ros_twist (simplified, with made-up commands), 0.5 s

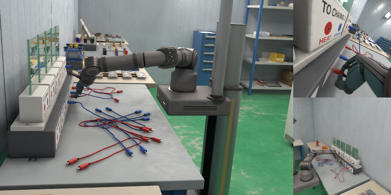R 588 117 33, 38 -4 -92, -7 -100 1, 2, tips 15 29 90, 16 49 92, 5 38 53. Base. Camera 502 1585 439, -16 -95 -26, -99 15 5

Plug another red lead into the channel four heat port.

twist: {linear: {x: 0.013, y: 0.004, z: 0.000}, angular: {x: 0.48, y: 0.00, z: 0.02}}
gripper: {position: 0.000}
thumb: {thumb_x: 0.001, thumb_y: 0.013, thumb_z: -0.010}
index: {index_x: 0.003, index_y: -0.012, index_z: -0.011}
middle: {middle_x: 0.000, middle_y: 0.000, middle_z: 0.000}
cmd_vel: {linear: {x: 0.000, y: 0.000}, angular: {z: 0.000}}
